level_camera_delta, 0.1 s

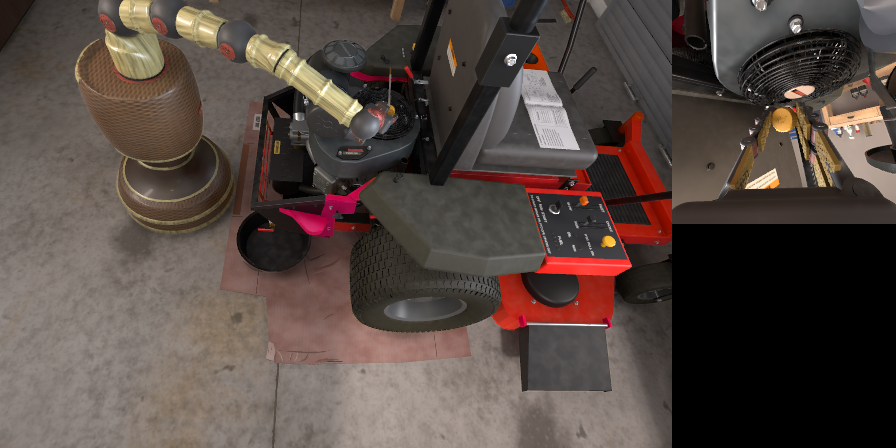R 276 925 996, 40 52 75, -82 -15 54, 41. Camera 1727, 9 86 51, 99 -11 0

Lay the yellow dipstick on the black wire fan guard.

R501519502504503502487
